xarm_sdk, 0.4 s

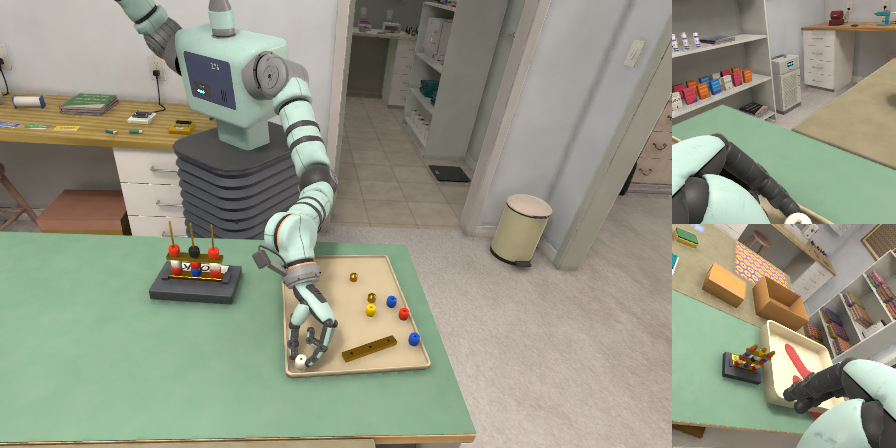R 406 4 474, 0 0 -100, 100 0 0, 81, tips 13 -10 103, 18 89 104, 3 90 105. L 542 695 23, 64 11 -76, 16 -99 0, 6, tips 13 -25 104, 13 -51 105, 6 -36 59. Base. Camera 882 936 536, -73 -44 -53, -56 82 9
right.set_servo_cartesian([405.6, 4.3, 473.8, 179.9, 0.0, 90.0])
right.set_gripper_position(850)
right.move_thumb(12.6, -10.3, 103.3)
right.move_index(17.8, 89.0, 104.3)
right.move_middle(3.4, 89.6, 105.3)
left.set_servo_cartesian([542.0, 694.8, 23.2, -179.7, -40.1, 9.0])
left.set_gripper_position(63)
left.move_thumb(12.7, -25.4, 104.0)
left.move_index(12.9, -51.5, 105.3)
left.move_middle(5.7, -36.4, 58.8)
base.move(0.0, 0.0, 0.0)

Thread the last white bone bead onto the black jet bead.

right.set_servo_cartesian([405.7, 4.2, 473.8, 179.9, -0.1, 90.0])
left.set_servo_cartesian([540.9, 695.4, 24.8, -179.7, -40.1, 9.0])
left.set_gripper_position(0)
left.move_thumb(13.7, -31.8, 102.3)
left.move_index(13.9, -44.9, 103.3)
left.move_middle(5.7, -36.4, 55.3)
base.move(-0.1, 0.0, 0.0)
